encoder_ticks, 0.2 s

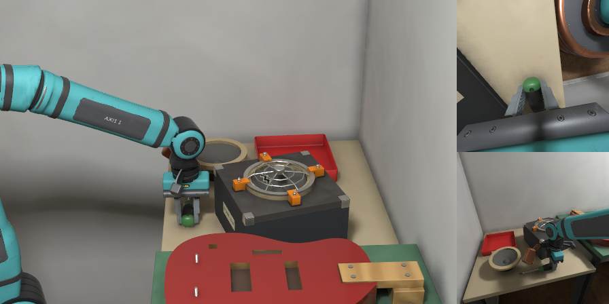R joints 14 -10 130 1 60 -69, 490 -104 780, 1 1 -100, -82 58 0, 31. Base. Camera -357 -1456 1814, 52 72 -47, 81 -59 -2
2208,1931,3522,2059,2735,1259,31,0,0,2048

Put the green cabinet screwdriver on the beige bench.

2208,1931,3522,2058,2735,1260,0,0,0,2048
